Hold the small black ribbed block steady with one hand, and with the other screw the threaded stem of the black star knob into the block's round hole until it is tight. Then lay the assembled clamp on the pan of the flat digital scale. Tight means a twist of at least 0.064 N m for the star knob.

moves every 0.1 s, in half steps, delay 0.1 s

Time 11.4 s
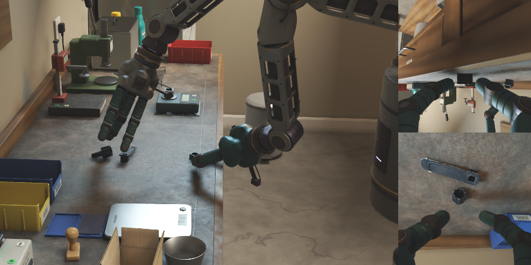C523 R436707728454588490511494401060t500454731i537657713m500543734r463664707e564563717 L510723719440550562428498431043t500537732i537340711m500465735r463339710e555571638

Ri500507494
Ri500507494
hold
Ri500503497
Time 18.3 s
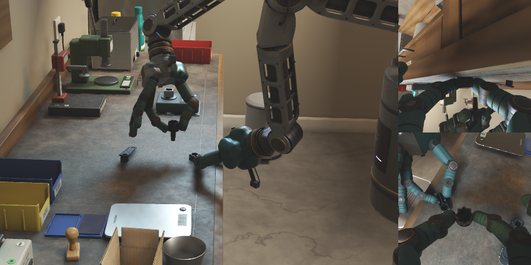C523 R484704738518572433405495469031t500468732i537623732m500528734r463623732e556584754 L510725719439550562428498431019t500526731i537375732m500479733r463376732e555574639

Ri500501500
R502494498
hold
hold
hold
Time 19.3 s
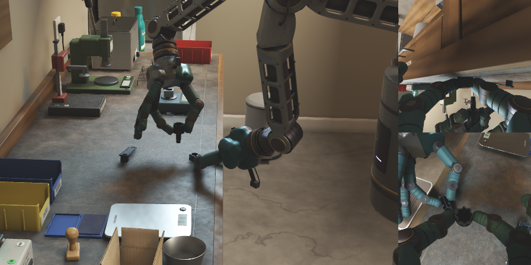C523 R492706735518572433405495470031t500468732i537624733m500528734r463624732e557577748 L510725719439550562428498431019t500526731i537375732m500479733r463376732e555574639

R547508481t500511496m500483493 Lt500482493m500525490
R543510485502498498500t500513496m500480493
R535510488t500514495m500478492
R523512492t500515495m500477492r500499500
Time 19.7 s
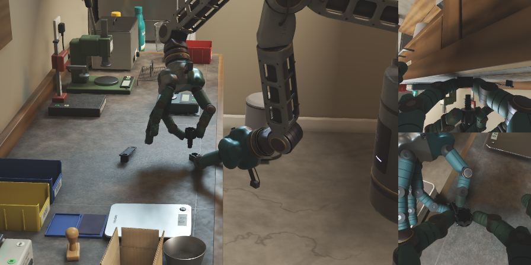C523 R500708731518573434405495470031t500468732i537624733m500527734r463625732e558572745 L510725719439550562428498431019t500526731i537375732m500479733r463376732e555574639

R512514495e493526491
R506516498t500510497i500499500m500484495r500499500
R502516498t500506498m500491497r500499501
R502514500
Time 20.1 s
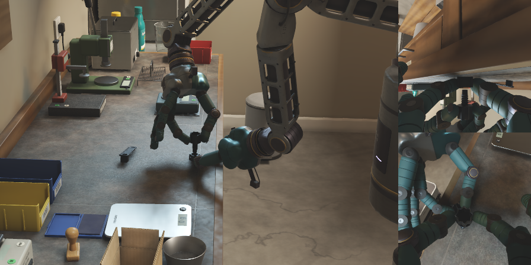C523 R501712731519573434405496469031t500468732i537623733m500528734r463624732e558574743 L510725719439550562428498431019t500526731i537375732m500478733r463376732e555574639

R502514500
R502512500i500501500r500500499
R502512498
R502506500
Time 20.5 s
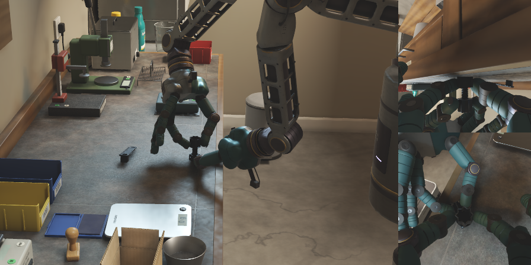C523 R501715731519573434405496469031t500468731i537624733m500528734r463623733e557577744 L510725719439550562428498431019t500526731i537375732m500478733r463376732e555574639

hold
Rt500507498m500487496r500501500
Rt500509498m500484495
Rt500511497m500482494
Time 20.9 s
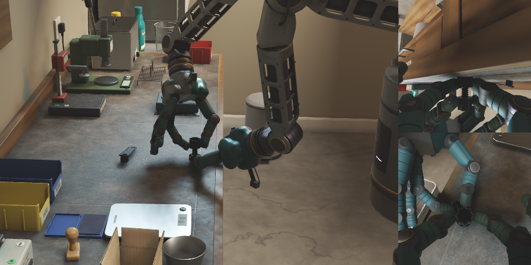C523 R501715731519573434405496469031t500469731i537624733m500528734r463624732e557577744 L510725719439550562428498431019t500526731i537375732m500478733r463376732e555574639

R504498498t500513496i500500499m500478492
R506496496t500514495m500476491
R506496498
R506496500i500501500
R506498504
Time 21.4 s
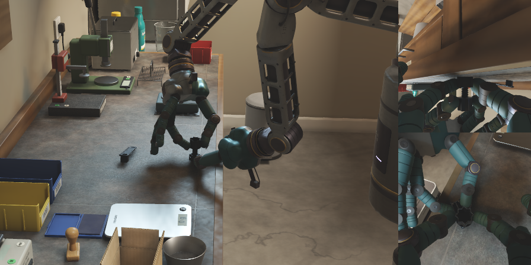C523 R502715731518573434405496469030t500469731i537624732m500528734r463624732e557576744 L510725719439550562428498431019t500526731i537375732m500478733r463376732e555574639

R504498504
R500498504
R498498500
Rt500509497i500499501m500483494r500499501
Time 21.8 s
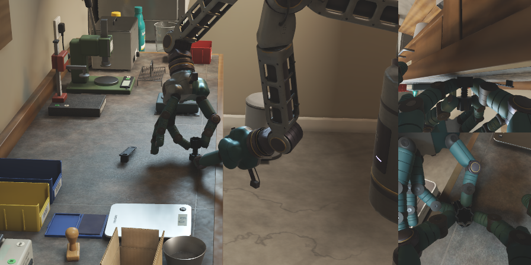C523 R501715731518573434405496469030t500469731i537625732m500528734r463624732e557577745 L510725719439550562428498431019t500526731i537375732m500478733r463376732e555574639

R498496496t500505499i500498501m500490497r500498501
R500496496i500499500r500499500
R502496494
R504496496
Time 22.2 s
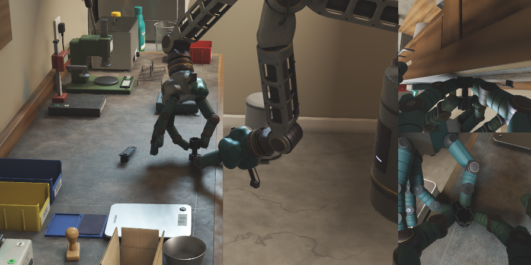C523 R501715731519573434405496469032t500468732i537623733m500528734r463623733e557577744 L510725719439550562428498431019t500525731i537375732m500478734r463376732e555574639

R506496498
R506498500
R504500500
R502500500t500508497i500501500m500487496r500501500
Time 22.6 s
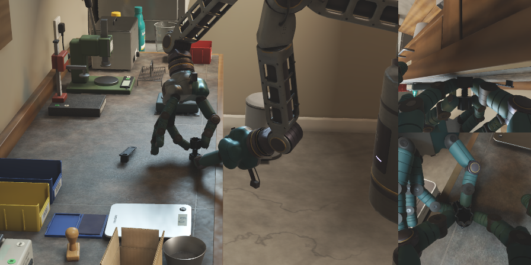C523 R501715731518573434405496469032t500468732i537623732m500528734r463623732e557577744 L510725719439550562428498431019t500525731i537375732m500478734r463376732e555574639

R502498500t500510497m500485495
Rt500511496m500482494
Rt500506498i500498501m500489497r500499501
Ri500499500m500490497
Rt500504499m500492498
Rt500502499i500501500m500497499r500500499
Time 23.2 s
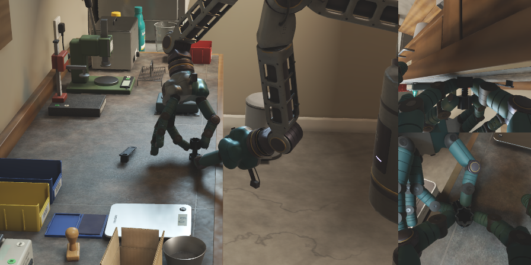C523 R501716731518573434405496469033t500468732i537624732m500529734r463623733e557577744 L510725719439550562428498431019t500525731i537375732m500478734r463376732e555574639

Rt500499500m500500499r500501499
Rt500499500i500501500m500501500
Rt500498500m500501500
Rt500497500m500502500
Rt500494500i500507496m500506500r500508497
Rt500492500i500522488m500510500r500523488
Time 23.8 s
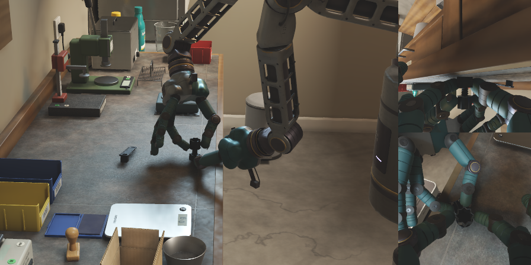C523 R501716731519573434405496469039t500464732i537626732m500532734r463626732e557577744 L510725719439550562428498431019t500525731i537375732m500478734r463376732e555574639

Ri500522487m500508500r500526485
Ri500522486r500525483
Rt500498500i500519486r500518486
Ri500515489r500513490
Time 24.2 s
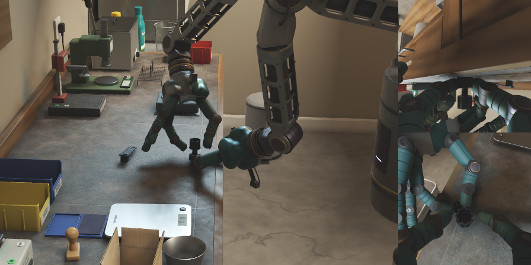C523 R501716731519573434405496469053t500458732i537657713m500540734r463658711e557577744 L510725719439550562428498431019t500525731i537375732m500478734r463376732e555574639

Ri500510492r500508494
hold
R502496500502498500500i500502498r500501499
R502492498507492509500
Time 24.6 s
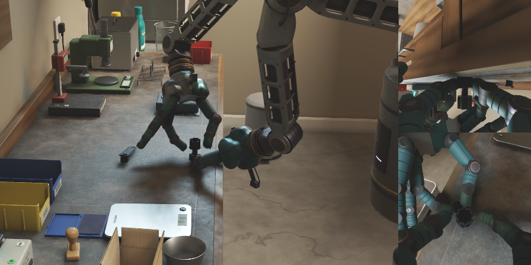C523 R501716731519574435405496468054t500458732i537663707m500540734r463663708e557577744 L510725719439550562428498431019t500525731i537375732m500478734r463376732e555574639

R502488496515484519500
R503484492522476528500r500503497e517448429
R505482490530468530500
R505482488536462533500
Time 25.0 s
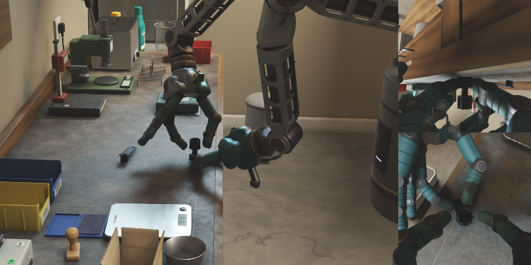C523 R502714730514585450415485450054t500458732i537664707m500540734r463661709e560566733 L510725719439550562428498431019t500525731i537375732m500478734r463376732e555574639

R503484488538458533500
R505488490540454529500
R505492488542454525500e547468381
R503494488540456523500e547484379
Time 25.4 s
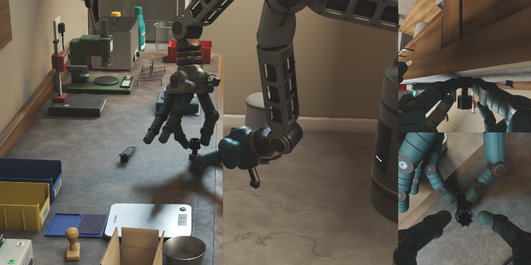C523 R502713730506597477437486423054t500458732i537664707m500540734r463661709e569554713 L510725719439550562428498431019t500525731i537375732m500478734r463376732e555574639

R505496488539458519500
R505498492535464513500
R505500492527470510500
R502498498518482505500
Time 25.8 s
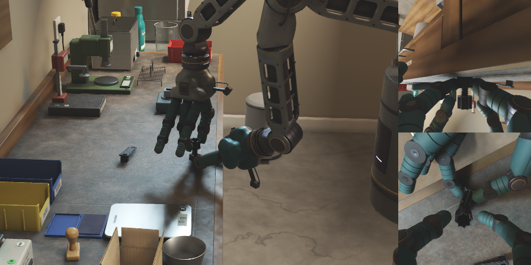C523 R502713729500600498459498409054t500458732i537664707m500540734r463661709e578552695 L510725719440550562428498431019t500525731i537375732m500478734r463376732e555574639

hold
hold
hold
hold
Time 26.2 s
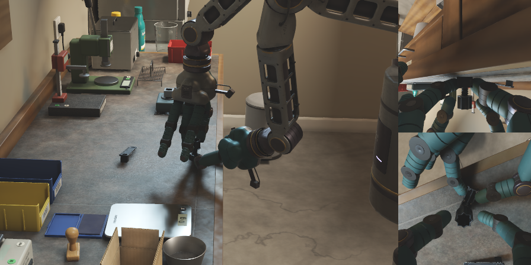C523 R502713729500600500459500409054t500458732i537664707m500540734r463661709e579552692 L510725719440550562428498431019t500525731i537375732m500478734r463376732e555574639

R498498504t500506500m500495500r500503497
R496498506t500511500m500489500
R498498506t500512500m500488500
Rt500512500m500488500
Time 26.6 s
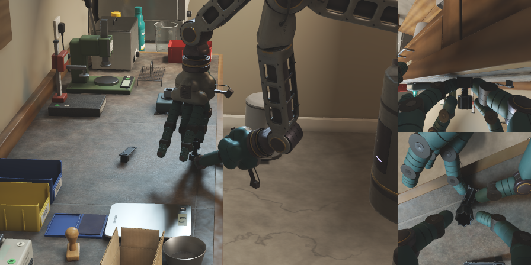C523 R501713729500600500459500409037t500466732i537664707m500531735r463660710e578553692 L510725719440550562428498431019t500525731i537375732m500478734r463376732e555574639

Rt500502499m500497499r500503497
Rt500504498i500494505m500493497r500500499
Rt500507497i500490508m500486495r500495504
R502496502500506500500t500510497i500490508m500485495r500492507
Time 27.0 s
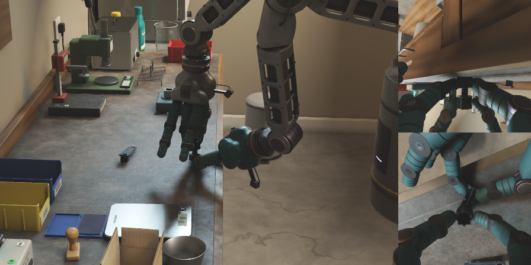C523 R501713730500600500459500409031t500469732i537657712m500528734r463653716e578553692 L510725719440550562428498431019t500525731i537375732m500478734r463376732e555574639

R502496502500534500500t500510497i500490508m500485495r500492506e499520484
R502496502500564500500t500511497i500490507m500485495r500493505
R502498500500590500500t500510497i500489507r500494504e503538464
R502498500500602500500i500489507r500493504
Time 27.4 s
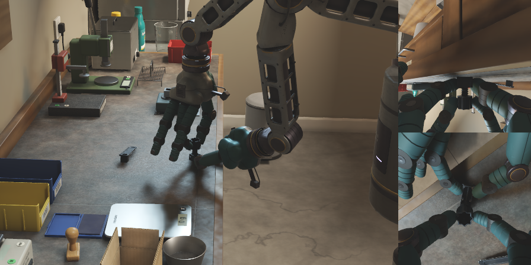C523 R501713730500600500421500439030t500469731i537645721m500528734r463645722e579556688 L510725719440550562428498431019t500525730i537375732m500478734r463376732e555574639

R504498500500606500500i500489507r500494504e503544462
R502498500500606500500i500489506r500493504
R502498500500606500500i500489506r500493504e502544468 L504500500500500500500
R502498502498606500500i500489505r500496502e502542474
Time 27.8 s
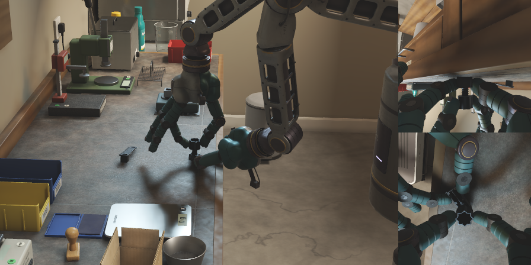C523 R502713730500600501401500512030t500469732i537631729m500528734r463636727e581564680 L510725719439550562428498431019t500525730i537375732m500478734r463376732e555574638

R502498500498604500500i500491504r500496502
R502498502498604500500r500496502e499538482
R502498500500600502500
R500498500500594502500r500496502e498518494
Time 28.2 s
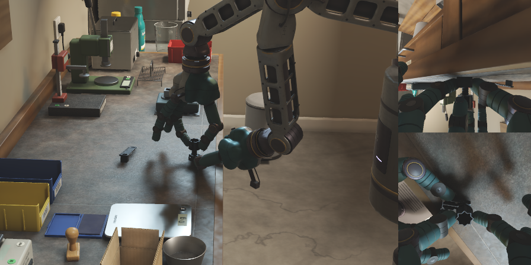C523 R502714729500600500429500570030t500469732i537625732m500528734r463632729e582571674 L510725719439550562428498431019t500525730i537375732m500478734r463376732e554574638

R500496500500588502500e491504509
R500496502498586502500
R500496502500586502500r500497501
R500498502500586502500e494512502
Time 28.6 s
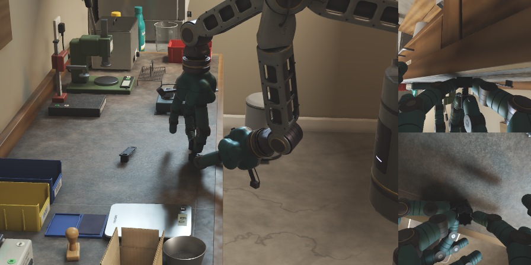C523 R502714729500600500485500599030t500469732i537624732m500528734r463629731e582571674 L510725719439550562428498431019t500525730i537375732m500478734r463376732e555574638

R498496502500584500500e493504508
R498496504500582502500r500497501e491500511
R500496504500558502500
R500496504500526502500e493498510
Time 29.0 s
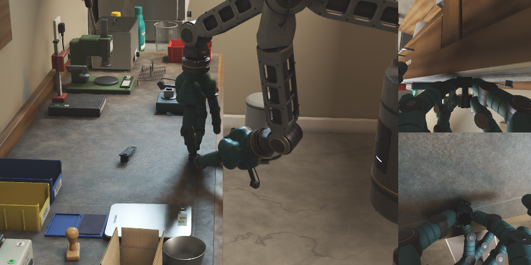C523 R502714729500600500539500592030t500469732i537624732m500528734r463626732e582571674 L510725719439550562428498431019t500525730i537375732m500478734r463376732e555574638

hold
hold
hold
Rt500507498m500490497
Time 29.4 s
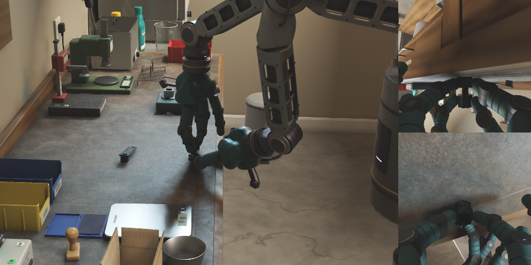C523 R502714729500600500541500591030t500469732i537624732m500528734r463625732e582570675 L509725719439550562428498431019t500525730i537375732m500478734r463376732e555574638

Rt500502499m500498499
Rt500499500m500501500
Rt500498500m500501500
Rt500498500m500501500
Rt500497500m500502500
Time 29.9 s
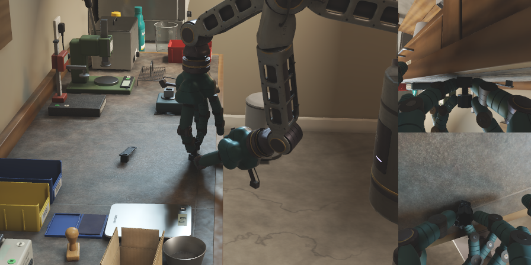C523 R501714729500600500541500591035t500467732i537624732m500530735r463625732e582570675 L510725719439550562428498431019t500525730i537375732m500478734r463376732e555574638

Rt500496500i500511495m500504500r500511494
Rt500496500i500525486r500522488
Ri500526485m500503500r500522487
Ri500525483r500521486
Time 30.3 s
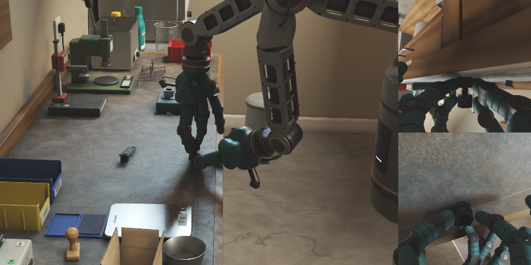C523 R501714729500600500541500591042t500463732i537641724m500534735r463640724e582570675 L510725719439550562428498431019t500525730i537375732m500478734r463376732e555574638

Ri500515489r500518487
Ri500511491r500514490
R502496502500490500500i500506495r500509493
R504496502500462500500i500504497
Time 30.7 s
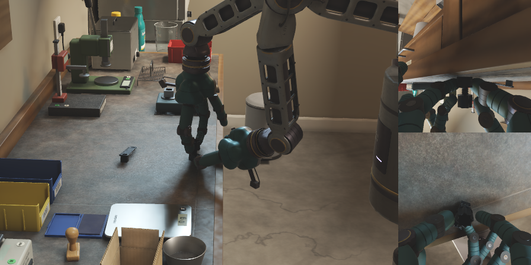C523 R501714729500600500540500592044t500462732i537661709m500535735r463662709e582570675 L510725719439550562428498431019t500525730i537375732m500478734r463376732e555574638

R504494502500430500500e493484518
R504494502500408500500i500501499r500501499
R504494502500400500500e490478525
R504494502500398500500
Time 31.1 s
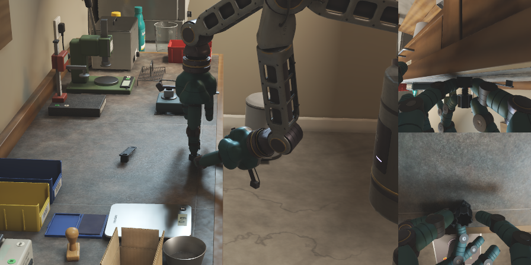C523 R502713729500600500489500599044t500462732i537664707m500535735r463664707e581564679 L510725719439550562428498431019t500525730i537375732m500478734r463376732e555574638

R504494502500396500500
R502494502500394500500e487476535
R504496504502394498500
R502496504502394498500
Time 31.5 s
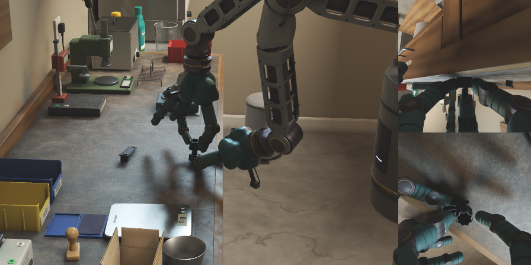C523 R502713730500600500417500556044t500462732i537664706m500535735r463664707e580557686 L510725719439550562428498431019t500525730i537375732m500478734r463376732e555574638

R500496502500392500500e485476545
R500496502500390500500
R502496502500388500500
R500496500500386500500e486480551
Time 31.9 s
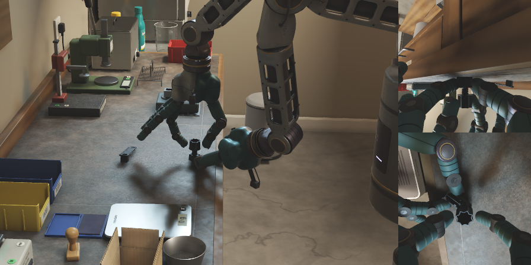C523 R502713730500600500402500480044t500462732i537664706m500535735r463664707e577550696 L510725719439550562428498431019t500525730i537375732m500478734r463376732e554574638

R500496500500384500500
R500498500502390500500
R498496500502404502500e487490545
R500498500500430500500
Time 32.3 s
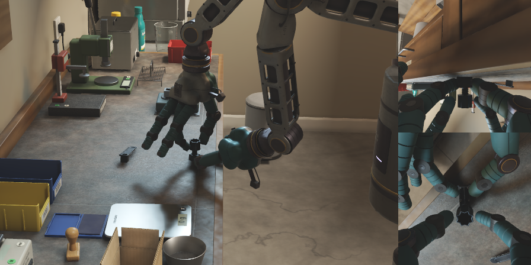C523 R501714730500600500440500420044t500462732i537664706m500535735r463664707e576545707 L510725719439550562428498431019t500525730i537375732m500478734r463376732e555574638

R500498500500466500500
R500496500
hold
hold
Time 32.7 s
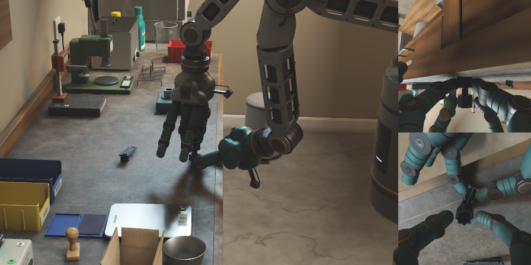C523 R501714730500600500460500408044t500462732i537664706m500535735r463664707e575545709 L510725719439550562428498431019t500525730i537375732m500478734r463376732e555574638

hold
hold
hold
R502498502
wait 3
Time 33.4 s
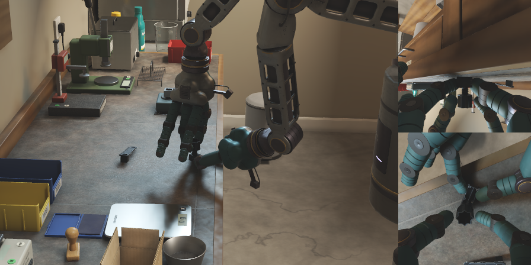C523 R501714730500600500459500409044t500462732i537664706m500535735r463664707e575545709 L510725719439550562428498431019t500525730i537375732m500478734r463376732e555574638

R504496500t500505500m500495500
Rt500511500m500489500
Rt500502499i500499501m500497499
R502496500500506500500t500504499i500495505m500493498r500496503
R504496500500532500500t500506498i500490508m500489496r500491508
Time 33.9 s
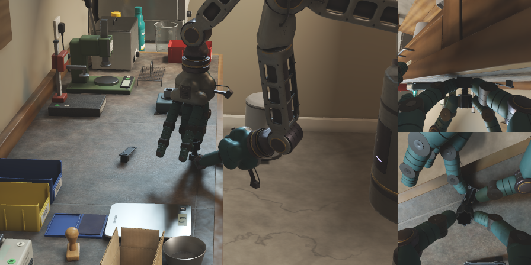C523 R501714730500600500459500409034t500468732i537664707m500530735r463664707e575545709 L510725719439550562428498431019t500525730i537375732m500478734r463376732e555574638

R504498500500566500500t500508497i500490508m500486495r500490508e500522466
R506498500500594500500t500509497i500490508m500487495r500490508e504530448
R506498500500610500500i500490507r500490508
R506498498500616500500t500509498i500489507m500488497r500490507e506540440
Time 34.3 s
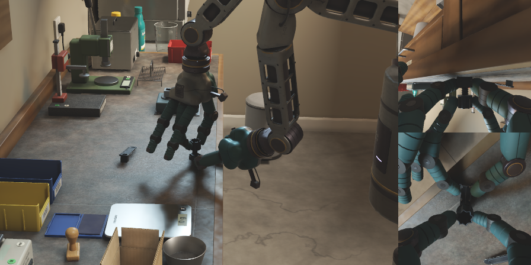C523 R502714730500600500414500449028t500470731i537651718m500526733r463651717e577548700 L510725719439550562428498431019t500525730i537375732m500478734r463376732e555574638

R506500498500618500500i500489507r500489507
R506500496498614500500i500489507e506544446
R504498496498612500500i500489506m500487496r500491505
R504498496498610500500t500509497i500489506r500490505
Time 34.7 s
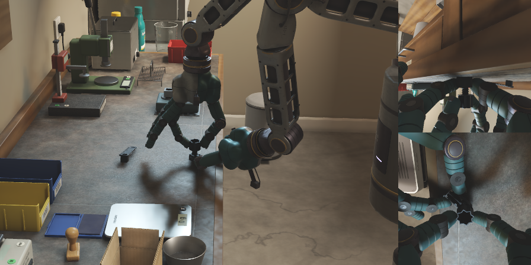C523 R502714730500600500402500520028t500470731i537638725m500526734r463640724e579555689 L510725719439550562428498431019t500525730i537375732m500478734r463376732e555574638

R502500496500608500500i500490505r500490505e505544458
R502500496500606500500i500491504r500492504
R500498496500604500500r500492503e503546464
R500498498498604502500
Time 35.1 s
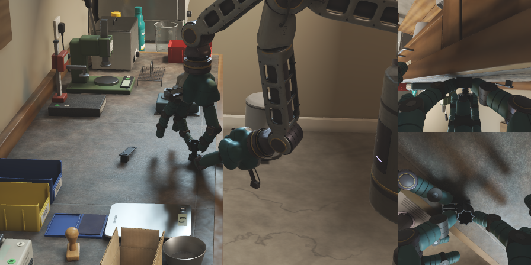C523 R503714729500600501445500584028t500470731i537626731m500526734r463629730e581562680 L510725719439550562428498431019t500525730i537375732m500478734r463376732e555574638

R498498498500602502500e502542474
R498498500500598502500
R498498500500592502500e501538480
R498498502500576502500
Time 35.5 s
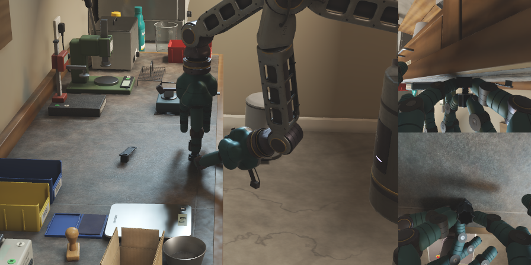C523 R502714728500600500515500599028t500471731i537624732m500526734r463624732e582569675 L510725719439550562428498431019t500525730i537375732m500478734r463376732e555574638

R498498502500542502500
hold
hold
Rt500508498m500488496
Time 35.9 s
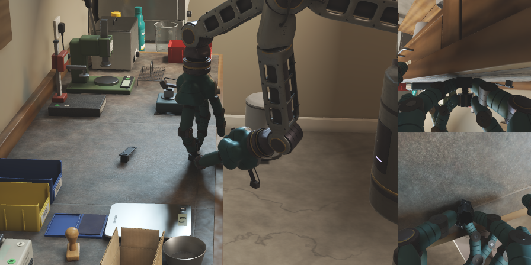C523 R502714728500600500542500591028t500471731i537624732m500526734r463624732e583570674 L510725719439550562428498431019t500525730i537375732m500478734r463376732e555574638

R500496504500498500500t500503499m500494498
Rt500499500m500501500
Rt500499500
Rt500498500m500501500
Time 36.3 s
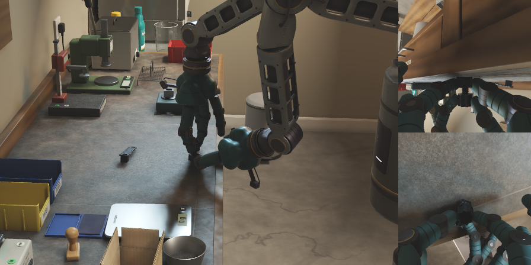C523 R502714728500600500542500591030t500470731i537624732m500528734r463624732e583570674 L510725719439550562428498431019t500525730i537375732m500478734r463376732e555574638

R502498502t500498500m500502500
Rt500496500i500503499m500504500r500503499
Rt500495500i500519490m500506500r500519490
Ri500527485r500522488
